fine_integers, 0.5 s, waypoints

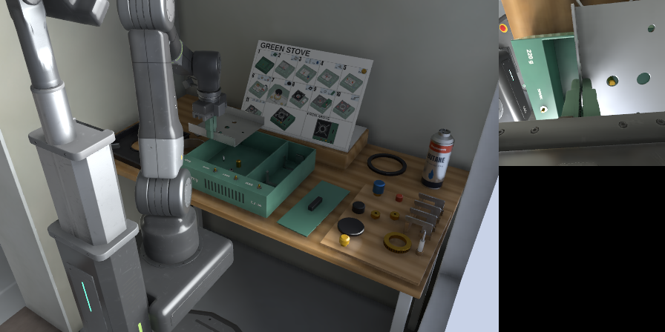R 389 99 151, 0 2 -100, 100 -2 0, 2. Base. Camera -581 -654 829, 71 45 -55, 53 -85 -1
38871,9902,15106,-22365,-21880,-190,217,0,0,0

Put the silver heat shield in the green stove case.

36985,4383,6842,-22516,-21820,-118,0,-29,22,0
